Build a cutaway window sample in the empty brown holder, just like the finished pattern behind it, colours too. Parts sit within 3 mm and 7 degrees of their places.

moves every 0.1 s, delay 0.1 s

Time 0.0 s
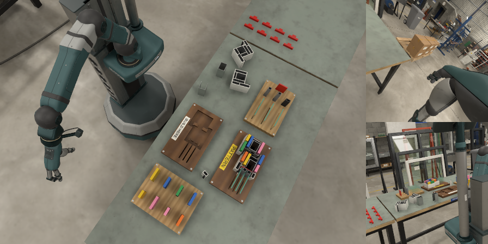C571 R396734288501600500470500404096t515488623i521606624m504606625e426675401

hold
R500499500
R500497500e500497500
R500493500e500493500
R500490500e500489500
R500487500e500486500
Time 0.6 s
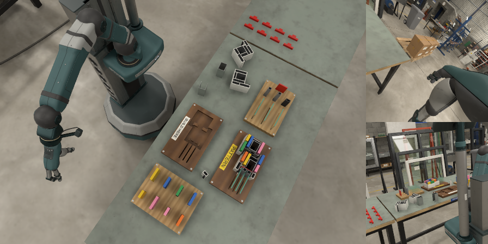C571 R396732288501600500470500404096t515488623i521606624m504606625e426673401

R500484500e500483500
R500481500e500481500
R500478500e500480500
R500475500e500480500
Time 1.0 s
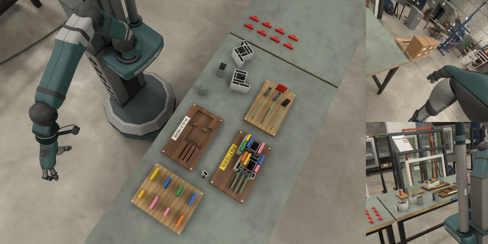C571 R396725288501600500470500404096t515488623i521606624m504606625e426666401

R500475500e500480500
R500479500e500480500
R500480500e500480500
R500481500e500480500
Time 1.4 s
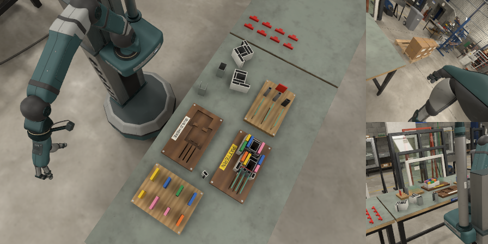C571 R396715288501600500470500404096t515488623i521606624m504606625e426657402

R500481500e500480500
R500480500e500480500
R500479500e500480500
R500480500e500480500
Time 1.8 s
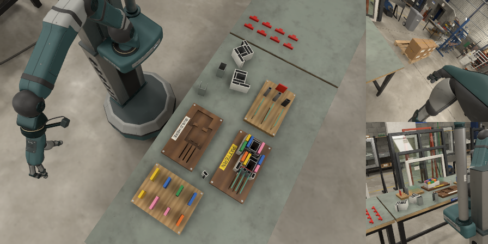C571 R396706288501600500470500404096t515488623i521606624m504606625e426648401

R500480500e500480500
R500480500e500480500
R500480500e500480500
R500481501e500480500
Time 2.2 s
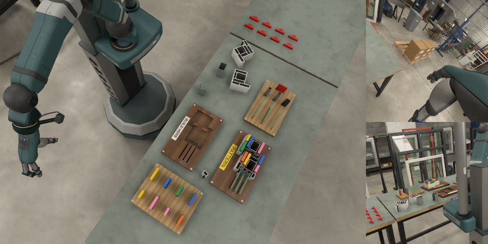C571 R396697288501600500470500404096t515488623i521606624m504606625e426640401

R500481500e500480500
R500479500e500480500
R500479500e500480500
R500480500e500480500
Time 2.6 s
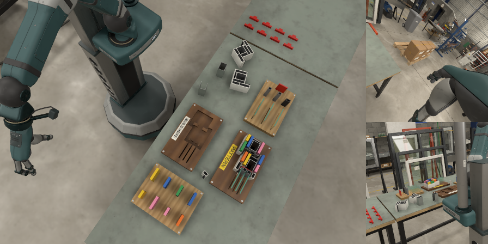C571 R396688288501600500470500404096t515488623i521606624m504606625e426631402

R500480500e500480500
R500481500e500480500
R500481500e500480500
R500481500e500480500
